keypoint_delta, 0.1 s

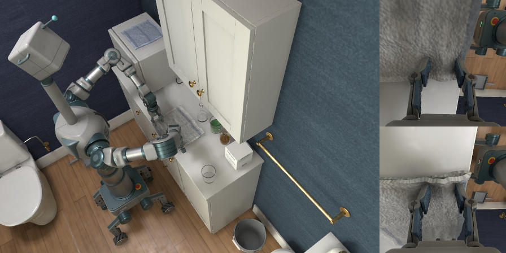R -223 1579 923, -6 99 11, -84 1 -54, 42. L -352 1578 1117, 8 99 -11, -84 0 -55, 42. Base. Camera 1600, -8 83 56, 100 9 0

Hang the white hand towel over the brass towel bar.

R501503499492499494508499505 L500502501508501506491501495 B500500500
